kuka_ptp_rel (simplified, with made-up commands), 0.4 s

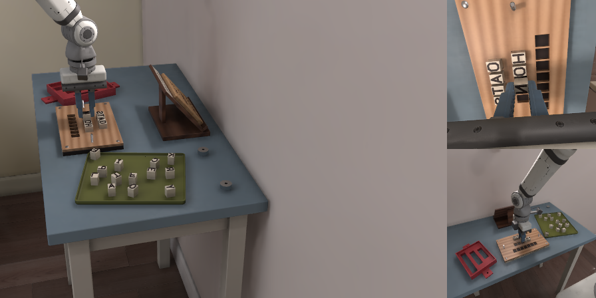R joints -24 24 121 0 35 113, 461 180 913, 0 0 -100, -100 -1 0, 19. Torso joints 496. Base. Camera 368 -1226 1596, 28 82 -49, 95 -30 5

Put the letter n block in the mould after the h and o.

PTP_REL {A1 -0.05, A2 0.57, A3 0.12, A4 0.01, A5 -0.69, A6 0.04}
GRIP(8.9)
